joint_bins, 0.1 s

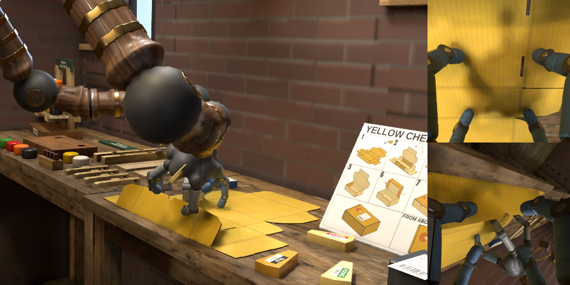R joints 76 44 -117 107 64 -44 -36, 562 -55 104, 25 69 -68, 25 64 73, 100, tips 0 -59 178, 60 0 179, 0 60 179, -60 0 179. L joints 9 27 -36 71 16 -93 -20, 698 90 21, 0 0 -100, -71 70 0, 146, tips 0 82 179, 83 -1 179, 0 -83 179, -82 0 179. Torso joints 543. Base. Camera -274 -1224 452, 61 77 -16, 79 -62 4

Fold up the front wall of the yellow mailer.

125 127 130 123 131 129 125 125 128 128 128 128 128 128 128 128 128 128 128 128 128 128 128 128 128 128 128 191 128 128 128 128 128 128 128 128 128 128 128 128 128 128 128 128
